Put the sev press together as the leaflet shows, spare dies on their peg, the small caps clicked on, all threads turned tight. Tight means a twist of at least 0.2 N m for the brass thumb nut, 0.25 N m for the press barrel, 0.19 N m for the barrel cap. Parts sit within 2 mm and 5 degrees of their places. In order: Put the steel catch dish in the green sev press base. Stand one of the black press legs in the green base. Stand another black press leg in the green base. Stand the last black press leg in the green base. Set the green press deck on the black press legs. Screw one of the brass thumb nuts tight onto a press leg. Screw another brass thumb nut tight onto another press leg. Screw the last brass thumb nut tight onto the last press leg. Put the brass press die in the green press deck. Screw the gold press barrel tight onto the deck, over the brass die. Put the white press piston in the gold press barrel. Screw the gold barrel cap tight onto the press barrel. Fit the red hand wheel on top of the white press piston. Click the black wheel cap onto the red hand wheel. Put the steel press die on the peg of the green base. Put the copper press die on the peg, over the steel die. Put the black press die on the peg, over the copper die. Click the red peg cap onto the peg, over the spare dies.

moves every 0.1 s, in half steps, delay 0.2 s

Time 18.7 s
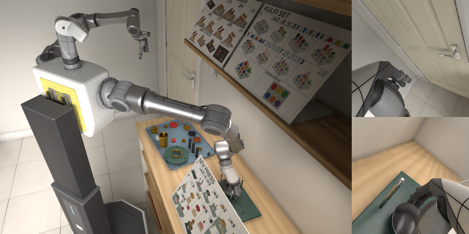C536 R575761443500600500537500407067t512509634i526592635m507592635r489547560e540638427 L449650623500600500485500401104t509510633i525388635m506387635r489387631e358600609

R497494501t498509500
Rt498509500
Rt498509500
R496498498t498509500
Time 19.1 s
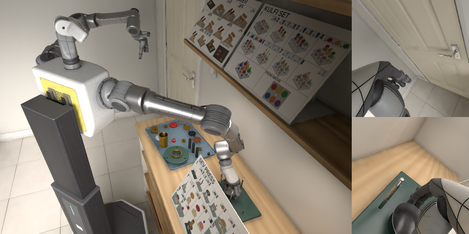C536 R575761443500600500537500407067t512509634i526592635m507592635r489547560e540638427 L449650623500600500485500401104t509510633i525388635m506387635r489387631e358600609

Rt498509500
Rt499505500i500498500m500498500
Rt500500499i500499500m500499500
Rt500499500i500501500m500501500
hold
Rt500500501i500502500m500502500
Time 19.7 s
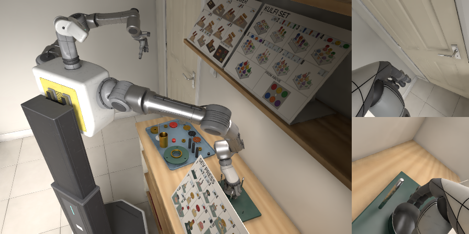C536 R575760443500600500537500407068t512508634i526592635m507593636r489547560e540638427 L449650623500600500485500401104t509510633i525388635m506387635r489387631e358600609

Rt500499500i500502500
Rt499495500i500505500m500505500
Rt499494500i500507500m500506500r500498505
Rt499496500r500497507
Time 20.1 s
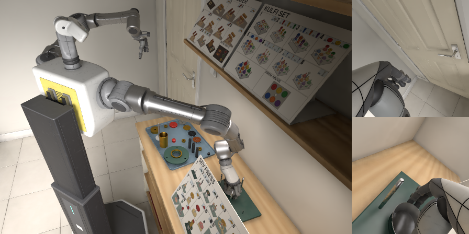C536 R575760443500600500537500407071t511507634i526594636m507595636r489547560e540638427 L449650623500600500485500401104t509510633i525388635m506387635r489387631e358600609

Rr500497507
R498496499r500499506
R498492499
R497486501
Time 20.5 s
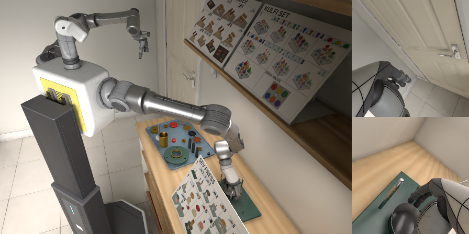C536 R575760443500600500537500407083t511501634i526600636m507600636r489544567e540638427 L449650623500600500485500401104t509510633i525388635m506387635r489387631e358600609

R496478500r500500501
R496480500
R498486499
hold
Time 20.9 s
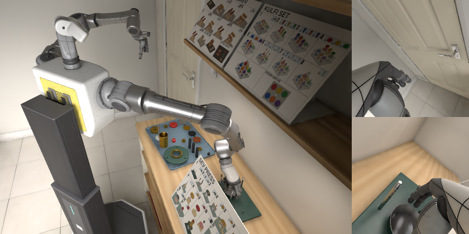C536 R575758443500600500537500407083t511501634i526601636m507600636r489544571e540636427 L449650623500600500485500401104t509510633i525388635m506387635r489387631e358600609

hold
hold
R496472498t500503500i500497500m500497500
R496444500t501506500i500493500m500493500
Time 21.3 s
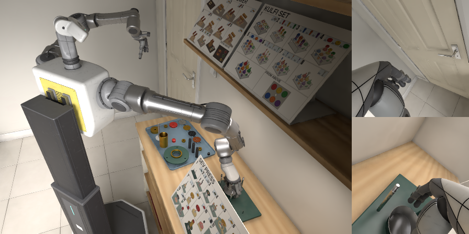C536 R575757443500600500537500407083t511501634i526601636m507600636r489543571e540635426 L449650623500600500485500401104t509510633i525388635m506387635r489387631e358600609

R492416507500498500500t501509500i500491500m500490500
R483408523500494500500t502510500i500490500m500489500
R466422550500486500500t502511500i500489500m500489500
R452450577499478502500t502510500i500489500m500489500
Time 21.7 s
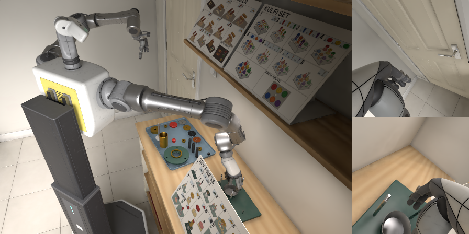C536 R575745444500600500539500408068t512508634i526593636m507592636r489543571e539627424 L449650623500600500485500401104t509510633i525388635m506387635r489387631e358600609

R443478594499472502500t502510500i500489500m500489500
R440496599500470500500t501509500i500489500m500489500
R437508600500472500500t501509500i500494500m500494500
R438512599500472500500t500502500i500495500m500496500
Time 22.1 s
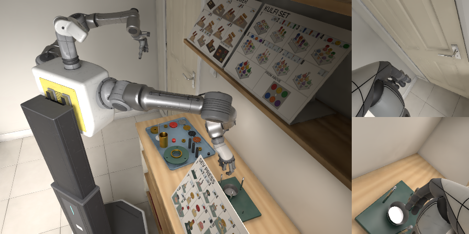C536 R565736459500600500553500415041t514521634i526579636m507578636r489543571e539621424 L449650623500600500485500401104t509510633i525388635m506387635r489387631e358600609

R438512599500472500500t500503500
R438514599500472500500t500501500i499498500m500498500
R439514597502472501500t500506499i499497499m500496499r500500499
R439514597502470501500t500502500i499500500m500500499r500500501
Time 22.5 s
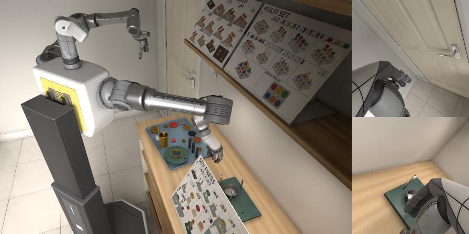C536 R553739480500600500569499427030t515526634i526572636m507573636r489543571e542631433 L449650623500600500485500401104t509510633i525388635m506387635r489387631e358600609

R440514595500472500500i500501500m500501500
R442512591500474500500r500500501
R450510576500478500500
R464506555501482498500
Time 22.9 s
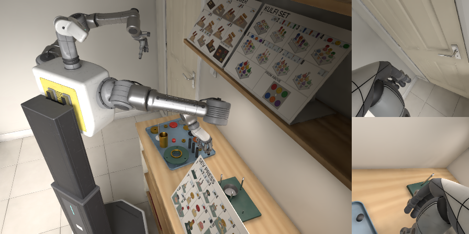C536 R541742500500600499582500443027t515529634i525572635m507572635r489543572e544642446 L449650623500600500485500401104t509510633i525388635m506387635r489387631e358600609

R479502530
hold
R496498498502500501500
hold
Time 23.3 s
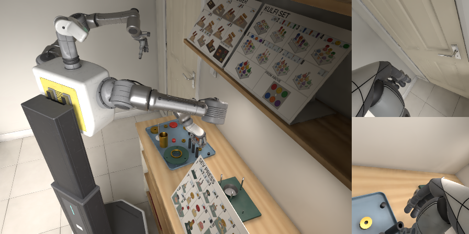C536 R536743510500600500587499451027t515529634i525572635m507572635r489543572e544649456 L449650623500600500485500401104t509510633i525388635m506387635r489387631e358600609

hold
R497522501
R497542501
R497548501
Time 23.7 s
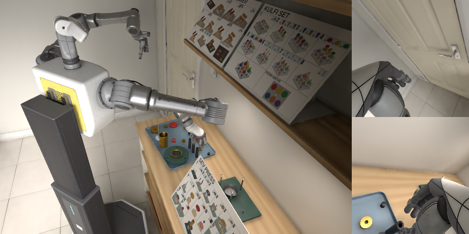C536 R536743510500600500587500452027t515529634i525572635m507572635r489543572e544648456 L449650623500600500485500401104t509510633i525388635m506387635r489387631e358600609

R498536499
R496520498
hold
hold
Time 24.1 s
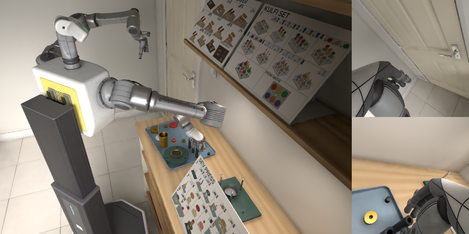C536 R536753510500600500587500451027t515529634i525572635m507572635r489543572e542654458 L449650623500600500485500401104t509510633i525388635m506387635r489387631e358600609

hold
Rt500502500i500498500m500498500
Rt501505500i500495500m500495500
Rt501505500m500495500
Rt501504500i500495500m500495500
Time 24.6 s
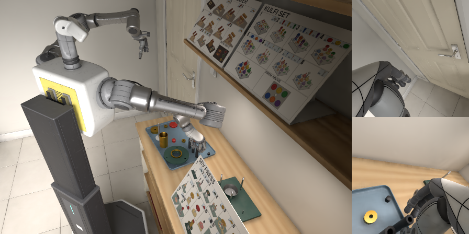C536 R535753510500600500587500451027t515529634i525572635m507572635r489543572e542655458 L449650623500600500485500401104t509510633i525388635m506387635r489387631e358600609

Rt501504500i500495500m500495500
Rt501504500i500495500m500494500
Rt501504500i500495500m500494500
Rt500501500i500499500m500499500
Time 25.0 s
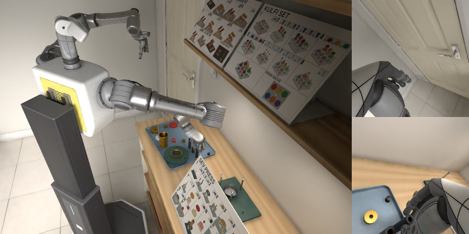C536 R536753510500600500587500451015t516535634i525566636m507565636r489543572e542655458 L449650623500600500485500401104t509510633i525388635m506387635r489387631e358600609

Rt501507498i500497499m500498498r500500499
Rt501512496i499495498m499496497r500500497
R498494499t501515495i499493497m499493496
R498472499t501513495r500500497
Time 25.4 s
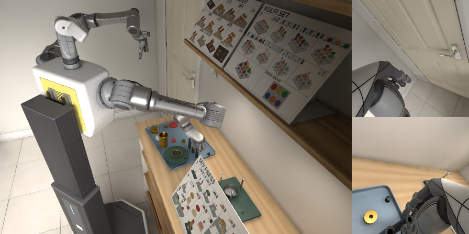C536 R535753510500600500587500451012t516535635i526564636m507563636r489543571e542654458 L449650623500600500485500401104t509510633i525388635m506387635r489387631e358600609

R500446496t501511497m500494498r500500497
R514424478500496500500t500508498i498494498m500496499r500500497
R531416460500490500500t500510497i498493498m500495498r500500497
R551426439500484500500t501512496r500500497
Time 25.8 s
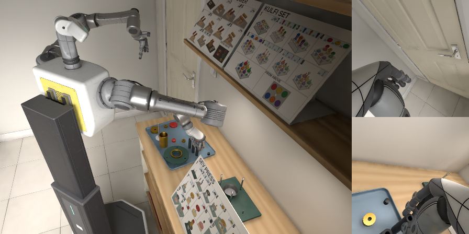C536 R536748510500600500587500452009t516538634i526563635m506562635r489544568e543651457 L449650623500600500485500401104t509510633i525388635m506387635r489387631e358600609

R563446425500482500500t501514496i499492498m500494498r500501497
R570462415500480500500t501514496r500501497
R571470413500478500500t501513496
R572476412498478499500t501513496i498492497r500501498
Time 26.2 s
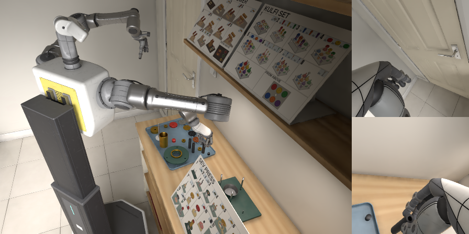C536 R545734499500600500592500460009t516537634i526563636m507562635r489544564e544634442 L449650623500600500485500401104t509510633i525388635m506387635r489387631e358600609

R571478413498480499500t501513496
R572478412500480500500t501513496r499501499
R572478412500478500500t501513496r499501499
R572478412501478498500t501513496
